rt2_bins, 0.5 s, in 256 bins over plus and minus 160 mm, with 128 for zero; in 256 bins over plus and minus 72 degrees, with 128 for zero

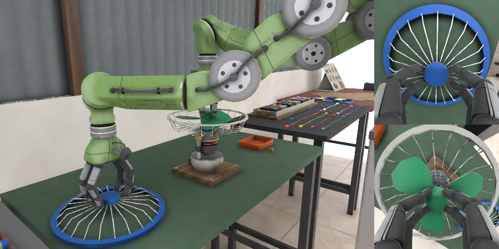R 409 4 965, 0 1 -100, -67 74 0, 18, tips 20 -15 145, 18 18 146, -18 19 145, -18 -17 145. L 432 375 813, 0 0 -100, 0 100 0, 59, tips 19 37 147, 18 -38 147, -18 -35 146, -18 36 147. Base. Camera -148 732 1143, 65 -73 -23, -75 -66 -1

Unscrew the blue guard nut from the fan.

0 130 125 157 128 128 127 250 128 128 128 128 128 128 128 128 128 128 128 128 132 89 175 128 128 79 162 128 123 127 128 134 127 128 134 127 128 122 127 128 128 128
